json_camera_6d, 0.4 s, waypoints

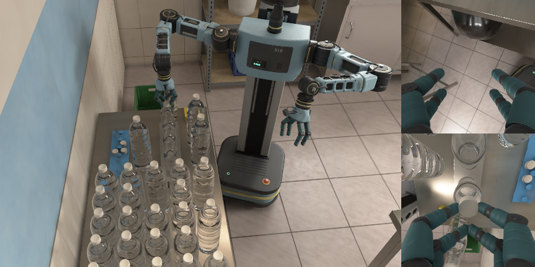R -166 -157 1730, -1 71 71, -98 13 -15, 21, tips 18 -18 129, 19 20 130, -19 5 125, -19 -4 125. L 376 17 1482, -19 90 39, -46 -43 77, 71, tips 19 43 131, 19 -44 131, -19 -44 131, -19 44 131. Base. Camera 1371, 1 -69 -72
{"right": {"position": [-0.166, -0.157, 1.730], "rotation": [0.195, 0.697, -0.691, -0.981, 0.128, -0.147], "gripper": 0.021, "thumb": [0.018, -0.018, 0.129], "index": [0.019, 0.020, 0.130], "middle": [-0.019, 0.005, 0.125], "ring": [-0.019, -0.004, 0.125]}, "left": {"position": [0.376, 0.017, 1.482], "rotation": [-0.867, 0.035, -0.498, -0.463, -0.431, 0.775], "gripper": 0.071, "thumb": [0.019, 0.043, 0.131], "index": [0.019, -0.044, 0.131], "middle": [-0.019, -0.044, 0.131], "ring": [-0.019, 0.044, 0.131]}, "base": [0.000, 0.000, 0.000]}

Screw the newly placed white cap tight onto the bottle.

{"right": {"position": [-0.153, -0.147, 1.736], "rotation": [-0.717, 0.496, -0.489, -0.696, -0.525, 0.489], "gripper": 0.007, "thumb": [0.018, 0.012, 0.114], "index": [0.019, -0.023, 0.102], "middle": [-0.019, -0.021, 0.106], "ring": [-0.019, 0.022, 0.106]}, "left": {"position": [0.373, 0.017, 1.482], "rotation": [-0.868, 0.037, -0.496, -0.462, -0.430, 0.776], "gripper": 0.070, "thumb": [0.019, 0.043, 0.131], "index": [0.019, -0.043, 0.131], "middle": [-0.019, -0.043, 0.131], "ring": [-0.019, 0.044, 0.131]}, "base": [0.000, 0.000, 0.000]}
